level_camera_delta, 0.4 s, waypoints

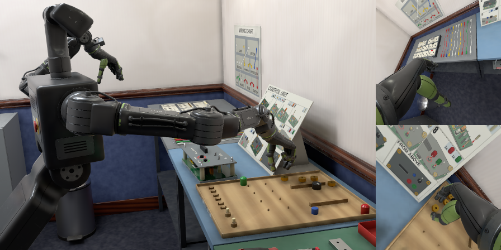R 295 525 1409, -1 100 -2, 91 1 42, 36, tips 15 21 124, 24 73 126, 7 72 125, -10 40 66, -22 39 60. L -350 258 1868, 0 100 -1, -70 -1 -71, 96, tips 15 12 123, 21 -106 124, 4 -106 125, -13 -107 122, -28 -104 102. Base. Camera 579, -1 25 97, 100 5 0

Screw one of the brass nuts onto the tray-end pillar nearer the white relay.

R511512492t500500500i500500500m500500500r500500500l500500500 L500500500500500500500 B500500500
